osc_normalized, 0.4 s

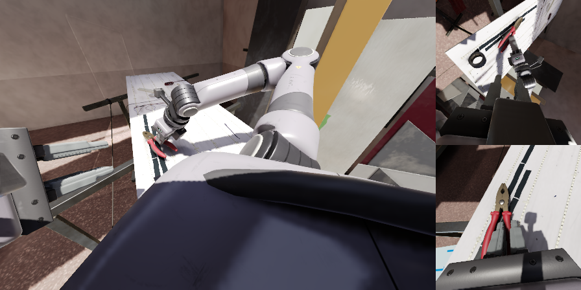R 391 -423 1025, 63 -16 -76, -24 -97 0, 13. L 305 -182 1164, 9 -88 -47, 25 -43 87, 29. Camera 85 -83 1311, 24 -76 -60, -95 -30 0

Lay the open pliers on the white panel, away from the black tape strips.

[-0.083, 0.223, 0.471, 0.000, 0.000, 0.358, 1.00, -0.010, -0.229, -0.062, 0.087, -0.277, -0.032, 0.39]
